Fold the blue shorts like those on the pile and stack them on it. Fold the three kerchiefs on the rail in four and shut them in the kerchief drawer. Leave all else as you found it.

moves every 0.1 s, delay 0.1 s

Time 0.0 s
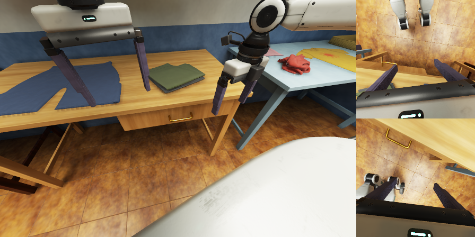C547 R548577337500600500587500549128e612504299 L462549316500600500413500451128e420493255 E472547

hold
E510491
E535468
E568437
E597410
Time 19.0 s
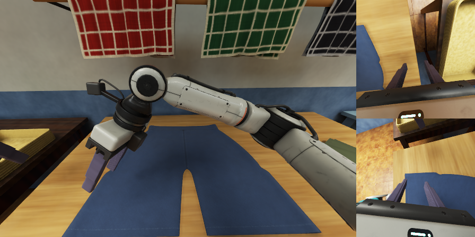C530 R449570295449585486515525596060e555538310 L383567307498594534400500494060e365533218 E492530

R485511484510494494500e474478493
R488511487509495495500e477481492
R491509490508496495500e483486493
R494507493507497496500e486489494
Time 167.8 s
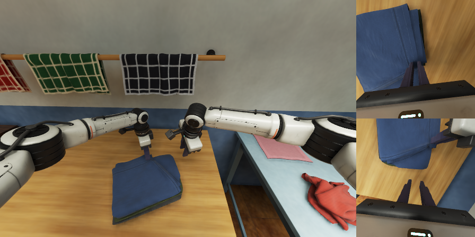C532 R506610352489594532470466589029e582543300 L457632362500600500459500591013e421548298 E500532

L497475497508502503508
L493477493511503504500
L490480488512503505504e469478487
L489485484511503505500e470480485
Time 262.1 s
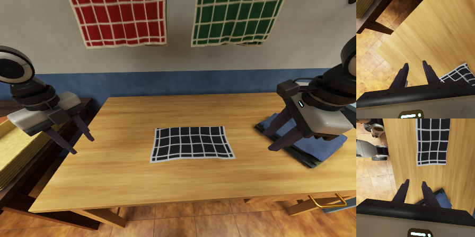C542 R573577311503599517515483597044e629512252 L417587311501600500549500587049e369528253 E500542

B500500587
B500500587
B500500587
B500500586
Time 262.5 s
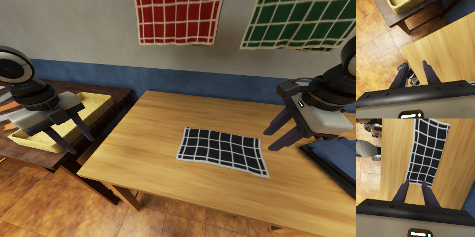C542 R573577311503599517515483597044e629512252 L417587311501600500549500587049e369528253 E500542

B500500586
B500500585
B500500585
B500500584
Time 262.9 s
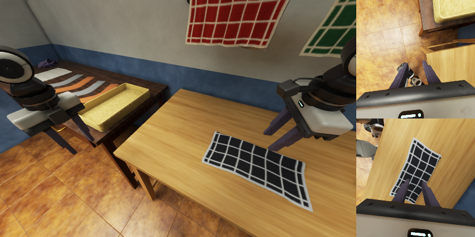C542 R573577311503599517515483597044e629512252 L417587311501600500549500587049e369528253 E500542

B500500582
B500500581
B500500580
B500500578
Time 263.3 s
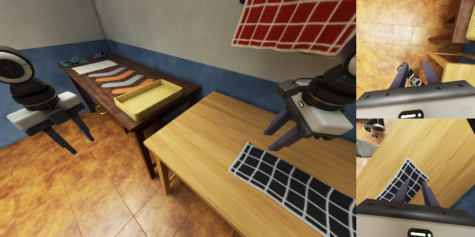C542 R573577311503599517515483597044e629512252 L417587311501600500549500587049e369528253 E500542

B500500576
B500500574
B500500572
B500500570
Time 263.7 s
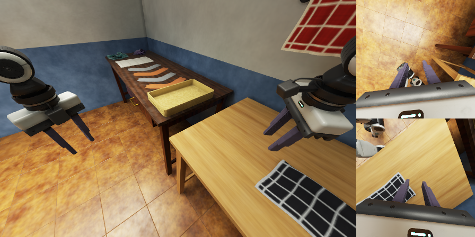C542 R573577311503599517515483597044e629512252 L417587311501600500549500587049e369528253 E500542

B500500568
B500500566
L501500501 B500500563
B500500560
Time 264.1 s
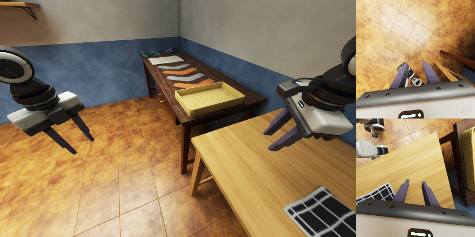C542 R573577311503599517515483597044e629512252 L417587311501600500549500587049e369528253 E500542

B500500557
B500500554
B500500551
B500500548
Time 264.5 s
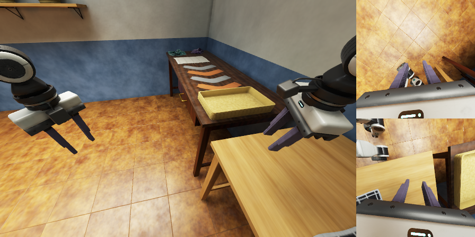C542 R573577311503599517515483597044e629512252 L417587312501600500549500587049e369528254 E500542

B500500544
B500500541
B500500538
B500500534
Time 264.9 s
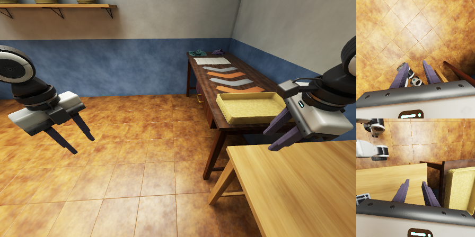C542 R573577311503599517515483597044e629512252 L417587312501600500549500587049e369528254 E500542

B500500530
R501500500 B500500527
B500500524
B500500520
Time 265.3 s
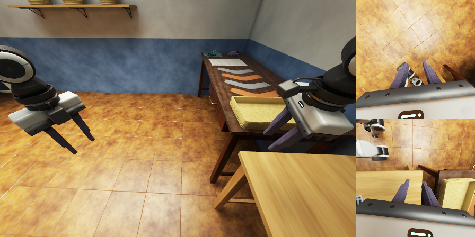C542 R573577311503599517515483597044e630512252 L417587312501600500549500587049e369528254 E500542

B500500515
R501500499 L501500501 B500500512
B500500508
B500500504
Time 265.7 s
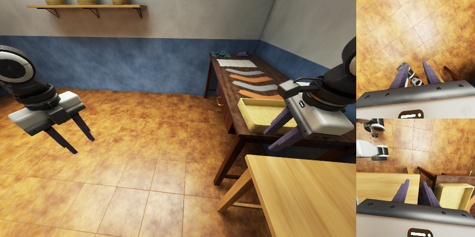C542 R573577310503599517515483597044e630512252 L417587312501600500549500587049e369528254 E500542

hold
hold
hold
B506500500
B517500501
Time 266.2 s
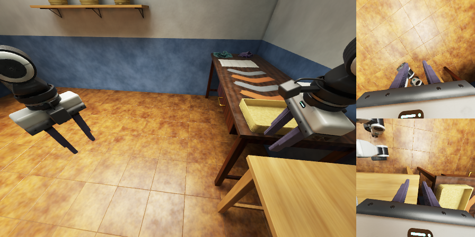C542 R573577310503598517515483597044e630512252 L417587312501600500549500587049e370528254 E500542

B530500501
B541500500
B550500500
B556500501
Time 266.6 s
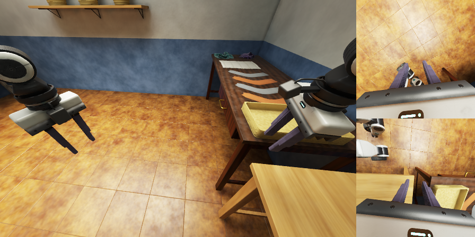C542 R573577310503598517515482597044e630512252 L417587312501600500549500587049e370528254 E500542

B561500501
B564500501
B564500501
B561500500
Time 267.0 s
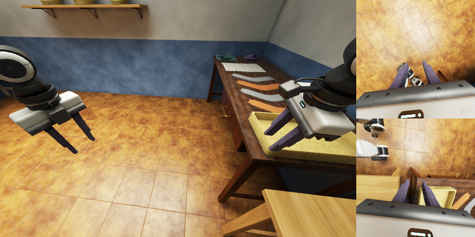C542 R573577310503598517515483597044e630512252 L417587312501600500549500587049e370528254 E500542

B556500500
B550500501
B541500501
B531500500
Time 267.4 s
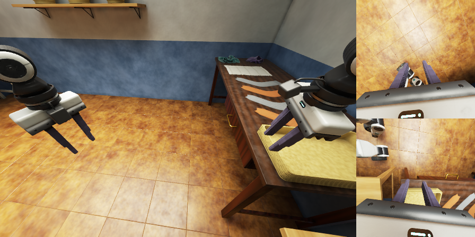C542 R573577310503599517515483597044e630512251 L417587312501600500549500587049e370528254 E500542

B519500500
B508500499
B506500491
B513500476
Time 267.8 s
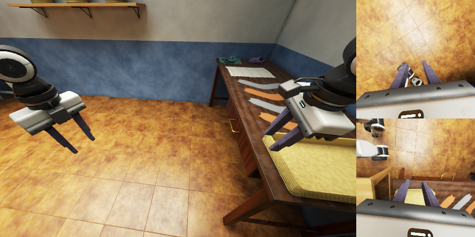C542 R573577310503599517515483597044e630512251 L417587312501600500549500587049e370528254 E500542

R501501501 L501500502 B523499460
B532499447
B538498438
R501500500 L501500501 B540498433
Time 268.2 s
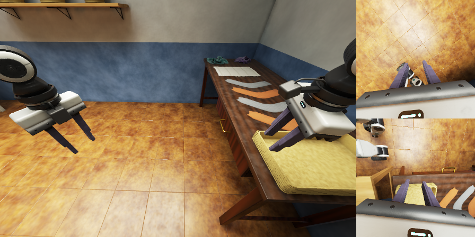C542 R573577310503598517515483597044e630512251 L417587312501600500549500587049e370528254 E500542

B539497433
B536498439
L500500499 B530498448
B522499461
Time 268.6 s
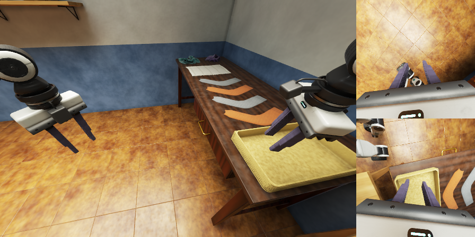C542 R573577310502598517515483597044e630513251 L418587312501600500549500587049e370527255 E500542

R499499499 L499500498 B513500478
hold
R498499500 L498500498
hold
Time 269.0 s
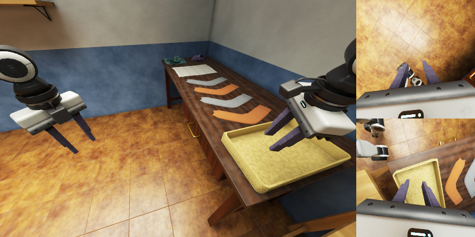C542 R573577310502599517515483597044e630512251 L417587312500600499549500587049e370527254 E500542

hold
hold
hold
L508504505502501499500
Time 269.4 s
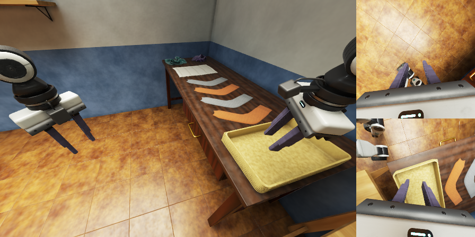C542 R573577310503598517515483597044e630512252 L417587312501600500549500587049e369528254 E500542

L517509510504503498500
L526514516506504498500
L533517521509505497500
L536518523510506496500
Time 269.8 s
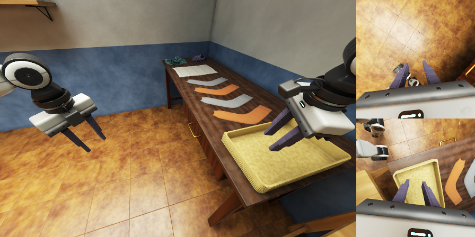C542 R573577310503598517515483597044e630512252 L426592317503600507553492585049e371528258 E500542

L537518522510506496497
L537518522510506496500e511501518
L537518523509506496496e512502519
L537518523509506496500
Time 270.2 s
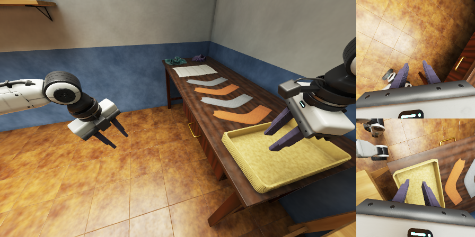C542 R573577310503598517515483597044e630512252 L442600328510597521559478577046e375529266 E500542

L537518522510506496500
L536518522510506496500
L536518522510506496500
L536518523510506496500
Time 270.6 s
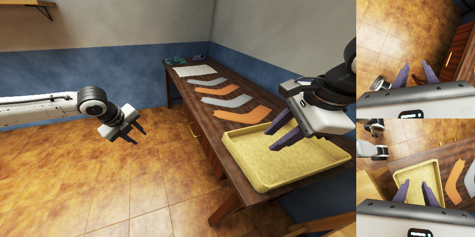C542 R573577310503598517515483597044e630512252 L458607338517593532564464568045e382533276 E500542

L537517522510506496496
L536517522510506496500
L536518522510506496495e520514516
L536518523510505496500
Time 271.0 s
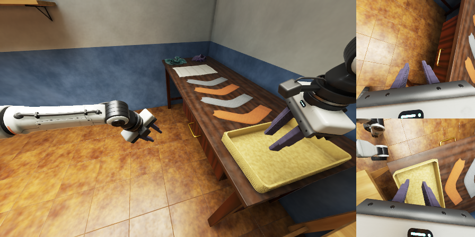C542 R573577310503598517515483597044e630512252 L474615347526586543568452555045e390539284 E500542

L536517523510505496500
L536517522510506496500
L536517522510506497500
L536517522510506497500
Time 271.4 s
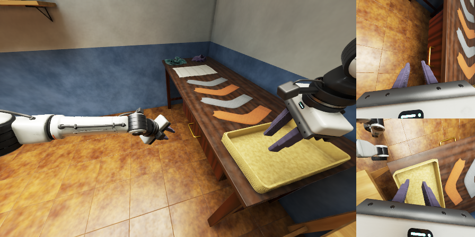C542 R573578310503599517515483597044e630512252 L490624357535578552569441542040e400548290 E500542

L536516523510506496497
L536516523510505496500
L534516521510505496500
L528514517508504497500
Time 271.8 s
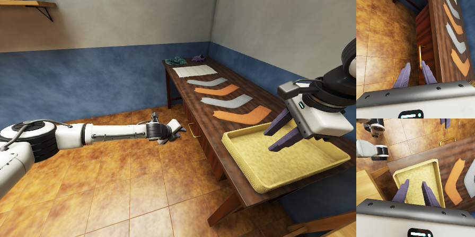C542 R573578310503598517515483597044e630512252 L507631366544568559569433527037e413558294 E500542

L519510513506503498500
L509504508
hold
hold
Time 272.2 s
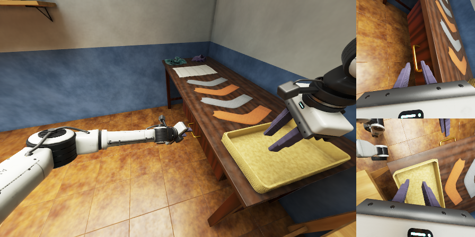C542 R573578310503598517515483597044e630512252 L514635371548563562568429519037e421565295 E500542

hold
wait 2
L501502502
L503505505500500500497
L505508507
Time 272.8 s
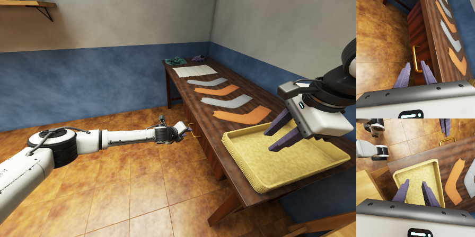C542 R573578310503598517515483597044e630512252 L514635372548562562568429519037e421565295 E500542

L506509508
L506509508
L506509509
L507510509
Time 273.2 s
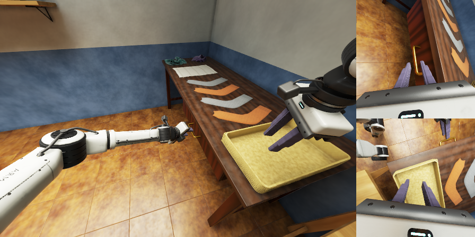C542 R573578310503598517515483597044e630512252 L517639375548563562568429519034e426567295 E500542

L507510509
L506509509
L506508509501500500497
L508509509
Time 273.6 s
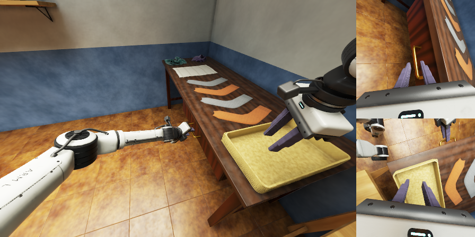C542 R573578310503598517515483597044e630512252 L520643379548562562568429519034e433568296 E500542

L507509509
L505507507
L504505505
hold
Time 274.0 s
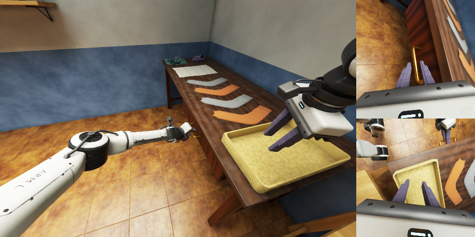C542 R573578310503598517515483597044e630512252 L522647383548562562568429518031e441569296 E500542

hold
hold
L499500501499500500469
hold
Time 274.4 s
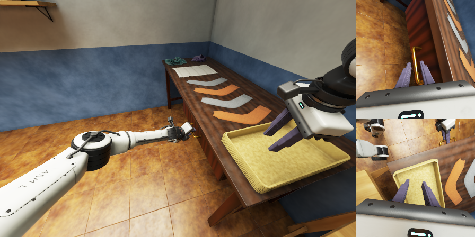C542 R573578310503598517515483597044e630512252 L523647383548562562568429519031e442569296 E500542

hold
hold
hold
L499501500500500501500
